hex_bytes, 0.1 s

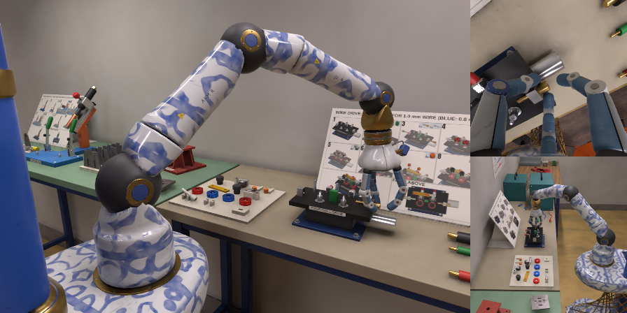R 344 319 726, 11 99 -7, -4 -6 -100, 30, tips 0 -23 146, 19 11 146, -20 11 147. Base. Camera 389, 0 26 97, 100 2 0

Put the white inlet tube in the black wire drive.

7B77E5782817826804D2B80081A7F97DC7E37F882C7E97FA800800800
